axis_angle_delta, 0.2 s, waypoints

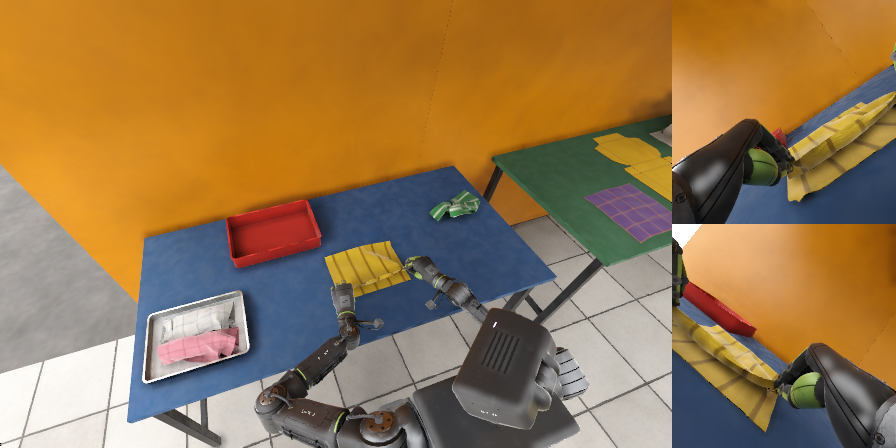R 565 -136 851, 65 25 -72, 68 23 70, 0, tips 13 47 123, 21 50 126, 3 51 128, -12 47 122, -28 49 109. L 554 119 851, 68 -19 -71, -71 10 -70, 0, tips 14 -42 124, 22 -49 125, 6 -47 125, -12 -47 122, -28 -49 109. Base. Camera -31 335 1909, 64 -20 -74, -31 -95 -2

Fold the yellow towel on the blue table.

right position: -0.8 0.0 -1.0; rotation: -0.35 0.87 -0.36 0.1; thumb: 0.7 3.1 -1.8; index: -0.3 -2.1 -1.0; middle: 0.2 -1.3 -0.8; ring: 0.0 0.0 0.0; little: 0.0 0.0 0.0
left position: -0.8 0.0 -0.9; rotation: -0.15 0.13 -0.98 0.1; gripper: 0.0; thumb: 0.6 -3.5 -1.9; index: -0.3 2.0 -1.0; middle: 0.0 1.1 -0.6
base: 0.0 0.0 0.0
